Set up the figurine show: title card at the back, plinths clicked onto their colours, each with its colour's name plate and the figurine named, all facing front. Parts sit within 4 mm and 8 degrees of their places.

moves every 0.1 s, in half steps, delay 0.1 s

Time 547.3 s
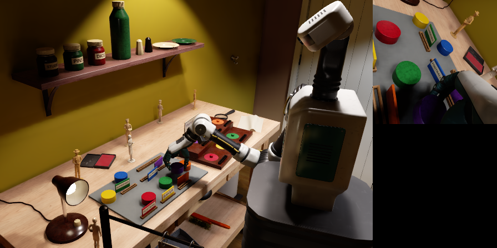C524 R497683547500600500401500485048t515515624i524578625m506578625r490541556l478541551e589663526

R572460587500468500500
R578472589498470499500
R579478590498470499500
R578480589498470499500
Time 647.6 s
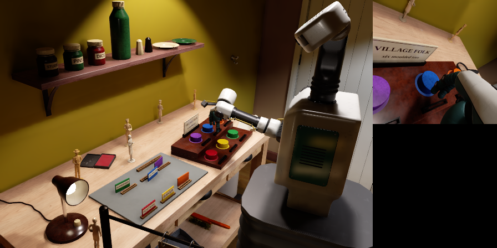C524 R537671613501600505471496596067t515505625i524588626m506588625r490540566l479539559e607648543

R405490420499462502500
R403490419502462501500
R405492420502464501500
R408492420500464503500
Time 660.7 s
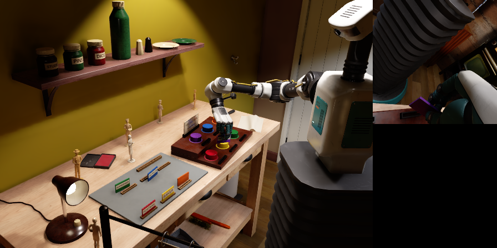C524 R548668582496599490546493411000t516540624i524555626m507555625r490543556l478542551e613622614

B479460544
B479459544
B479459544
B479460544
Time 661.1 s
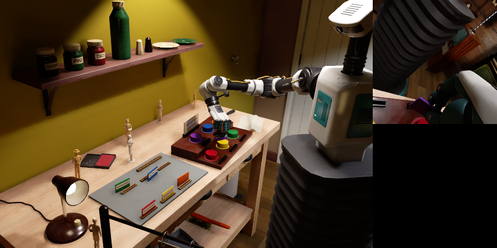C524 R545668588498599489557493418000t516540624i524555626m507555625r490543556l478542551e606622629

B479461544
B480462543
B481463541
B481463540
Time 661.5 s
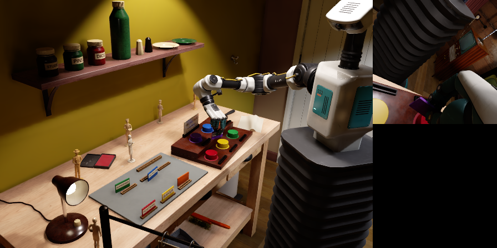C524 R541668593499599489567493426000t516540624i524555626m507555625r490543556l478542551e596622641

B481464539
B482466538
B483468535
B483469535
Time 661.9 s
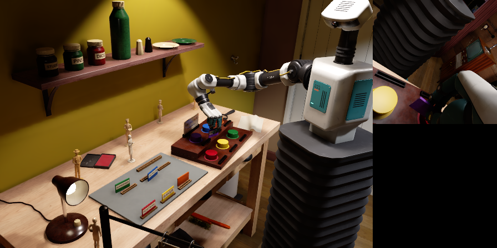C524 R537668598500599489575493434000t516540624i524555626m507555625r490543556l478542551e587622651

B484471533
B485473530
B486475527
B488477525
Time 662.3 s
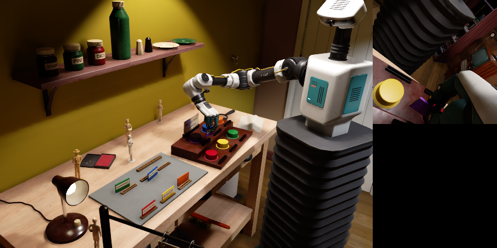C524 R534668601501599489580493441000t516540624i524555626m507555625r490543556l478542551e578622659

B489479524
B490481521
B491483519
B492486516
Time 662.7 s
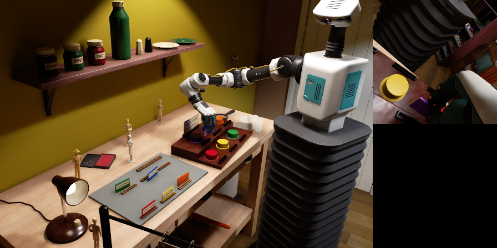C524 R531668603502599489584493446000t516540624i524555626m507555625r490543556l478542551e572622663

B493488513
B495491510
B496493507
B497496505
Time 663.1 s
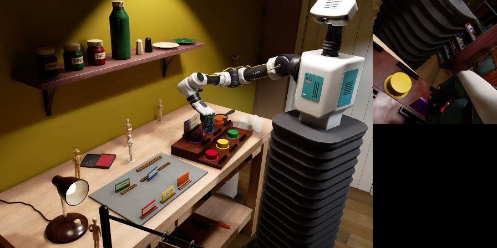C524 R530668604502599489586493449000t516540624i524555626m507555625r490543556l478542551e569622665

hold
hold
hold
hold
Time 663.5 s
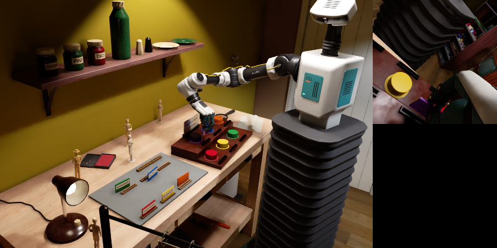C524 R530668604502599489586493449000t516540624i524555626m507555625r490543556l478542551e568622666

hold
hold
R503506492502496501500
R504518485500492503500
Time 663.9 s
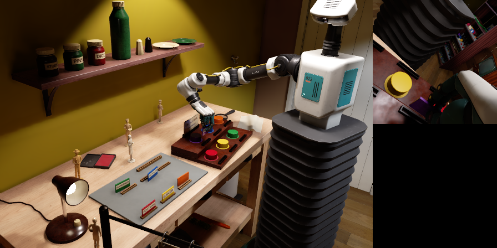C524 R530668604502599490586493450000t516540624i524555626m507555625r490543556l478542551e568623665

R505530484500492503500
R504536488500492503500
R502528494
R501518496
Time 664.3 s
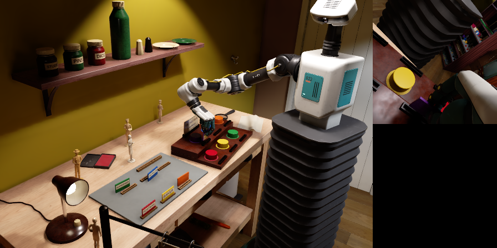C524 R530675601501599490589494454000t516540624i524555626m507555625r490543556l478542551e570632660

R501506498
hold
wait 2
R501500498
R501502498501498498500
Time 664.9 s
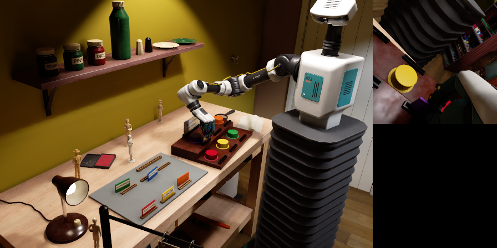C524 R530676601501599490589494454000t516540624i524555626m507555625r490543556l478542551e570633660

R501506498
R501508498
R503508500
R505504504
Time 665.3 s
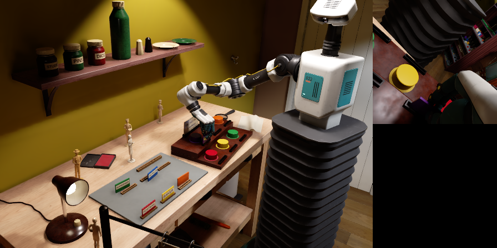C524 R530677601502599490589494455000t516540624i524555626m507555625r490543556l478542551e570635658

R505502504503500500500
R502500501508500496500
R501502496509500495500
R499504494509500495500
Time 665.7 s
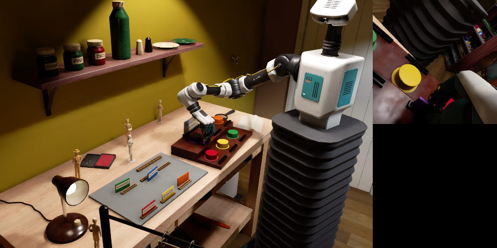C524 R531678602503600493589494455000t515540624i524555626m507554625r490543556l478542551e570637656

R499504494
hold
hold
hold
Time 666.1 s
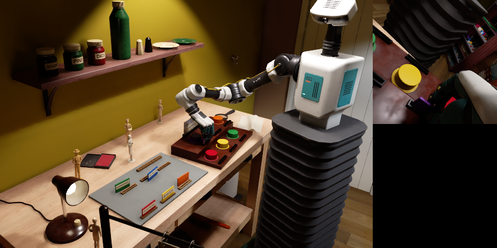C524 R530679602505600496589494455000t516540624i524555626m507554625r490543556l478542551e570639653

hold
Rt501508498i499496499m499497499
Rt500503500i500499500m500499500
Rt500499500i500501500m500501500
Rt500497500i500503500m500503500
Rt500495499i500506500m500505499
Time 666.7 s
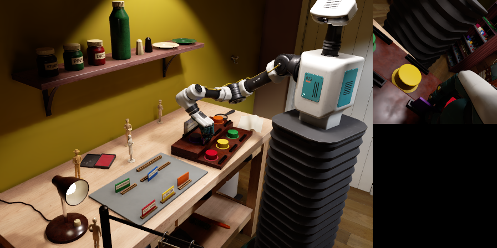C524 R530679602505600496589494455002t515539625i524556626m506556626r490543556l478542551e570639653

Rt500492499i500507499m500507499r500498504l500499504
Rt500494500i500504500m500505500l500499503
Rr500498507l501498506
Rr500500504l500500503
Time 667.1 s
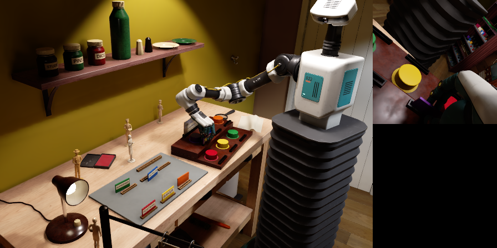C524 R530679602505600496589494455016t515532624i524563626m506562625r490541559l478540554e570639653

Rr500500504l500500503
Rl500500502
R503484500r500500502
R501470496500502500500r500500502
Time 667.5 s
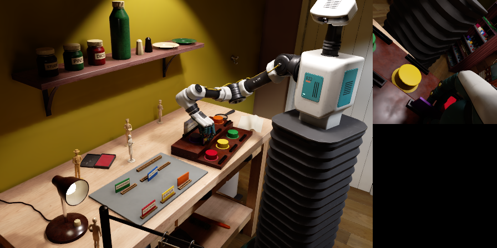C524 R530679602505600496589494455016t515531625i524563626m506563625r490541564l478540558e570639654

R494460488500510500500l501500501
R487462474500522500500r500499501
R478470463500532500500
R472482452500540500500l500499501
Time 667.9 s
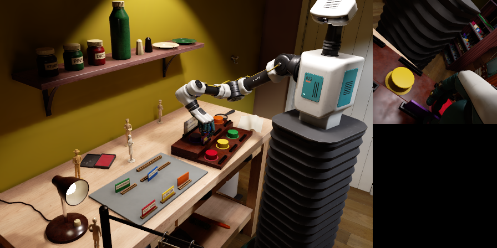C524 R529673599505600496584494447016t515531625i524563626m506563625r490541566l479540559e568636654

R470492448500544500500
R468498447500544500500
R470500448500544500500
R470500448500542500500
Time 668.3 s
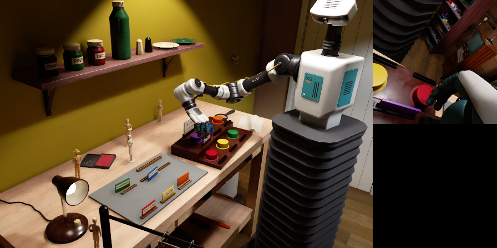C524 R522672589504600495566493425016t515531625i524563626m506563625r490540566l479539560e567640649

R471500449500542500500
R470502448500544500500
R470502448500544500500
R470502448499544502500
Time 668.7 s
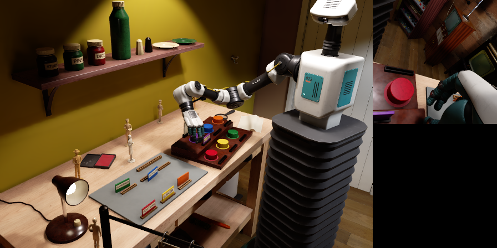C524 R516673580503600494542493409016t515531625i524562626m506563625r490540566l479539560e567644642

R471502449499542502500
R471502449500542503500
R471502449502542501500
R470502448500544500500
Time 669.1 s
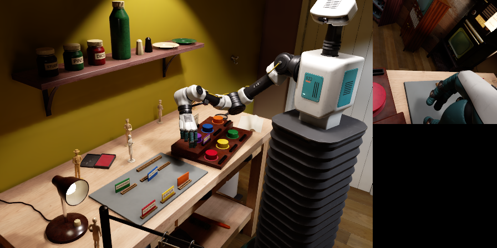C524 R510674570501600493515493401016t515531625i524562626m506563625r490540566l479539560e569650634

R470502448500544500500
R470500448499544502500
R472500448500542503500
R472500448502542501500
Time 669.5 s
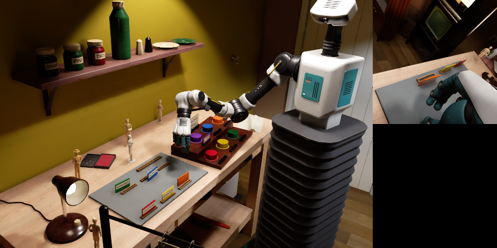C524 R503674560499600493485493401016t515531625i524562626m506563625r490540566l479539560e571655621

R470502448500542500500
R471502449500542500500
R473502453500540503500
R478500460500534503500
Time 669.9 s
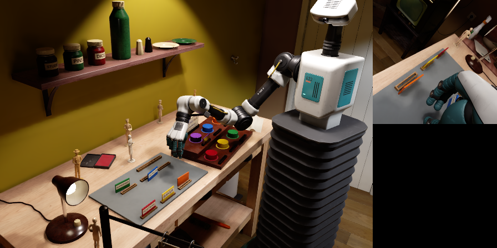C524 R497675550498600493459493409016t515531625i524562626m506563625r490540566l479539560e573658606

R485498470502526501500
R490498480500518500500
hold
R501498496
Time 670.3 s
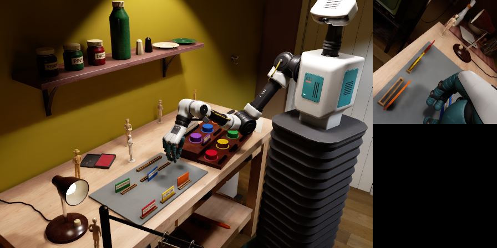C524 R494676545497600494444493417016t515531625i524562626m506563625r490540566l479539560e574658599

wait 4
R504496501
hold
hold
hold
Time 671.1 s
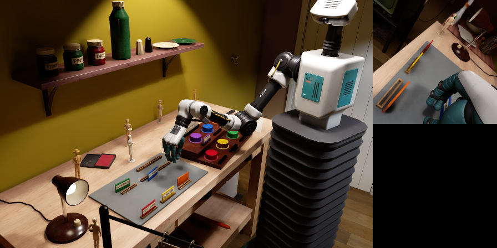C524 R494676545497600494444493417016t515531625i524562626m506563625r490540566l479539560e575658599

hold
B502503497
B505508492
B508514487
B512519481
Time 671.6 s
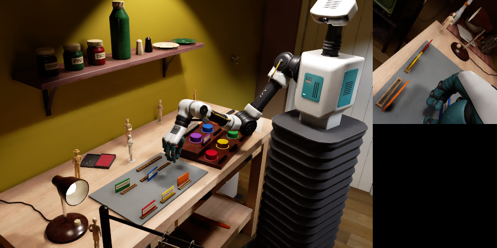C524 R494676545497600494443493418016t515531625i524562626m506563625r490540566l479539560e576658597

B516525475
B520530470
B523535466
B526539461
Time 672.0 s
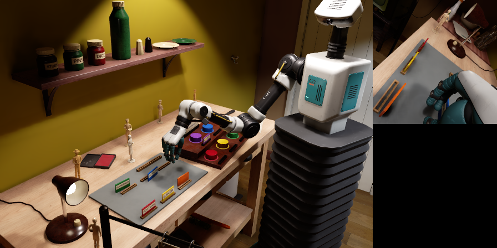C524 R492676543496600494437493423016t515531625i524562626m506563625r490540566l479539560e578658588

B528543456
B531547452
B534551449
B537554445
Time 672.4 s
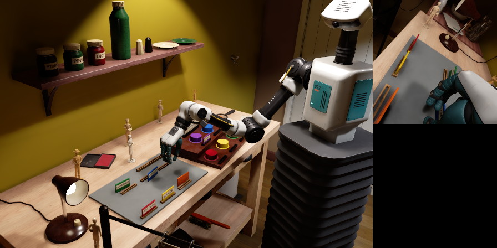C524 R490676542495600495427493432016t515531625i524562626m506563625r490540566l479539560e581658575

B539557442
B540559440
B541560440
B542560438
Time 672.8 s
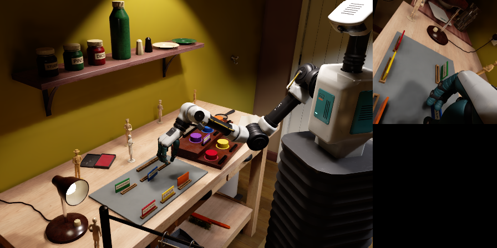C524 R486676540494600496417493445016t515531625i524562626m506563625r490540566l479539560e581658557

B543561437
B543562436
B542562437
B541561438
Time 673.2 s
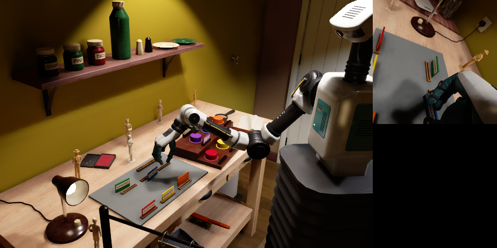C524 R481676539494600497408493462016t515531625i524562626m506563625r490540566l479539560e578658538

B541559440
B540558441
B537555444
B535552447
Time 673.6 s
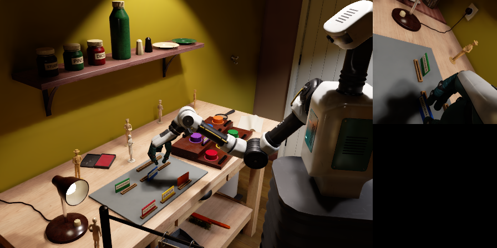C524 R477676539493600498403493478016t515531625i524562626m506563625r490540566l479539560e572658521

B533549450
B531545454
B528542458
B524537463
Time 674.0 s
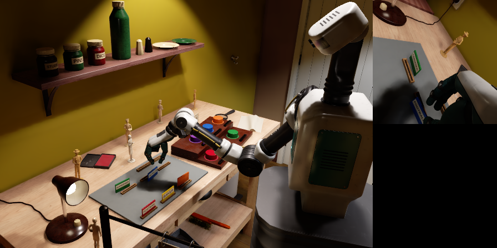C524 R473676539493600499401493493016t515531625i524562626m506563625r490540566l479539560e565658509

B521532467
B518528472
B514522478
B510517483
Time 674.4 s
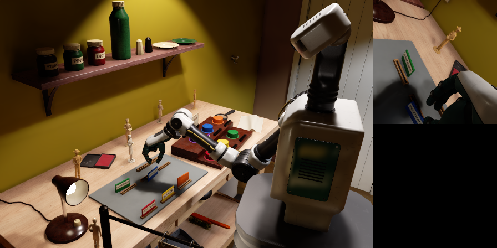C524 R471676540493600499400493502016t515531625i524562626m506563625r490540566l479539560e561658501

B507511489
B503506495
hold
hold
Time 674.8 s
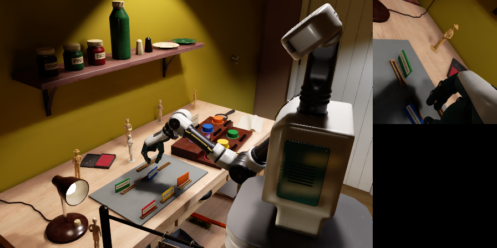C524 R470676540493600500400493505016t515531625i524562626m506563625r490540566l479539560e560658500

hold
hold
hold
R498502496500506500500
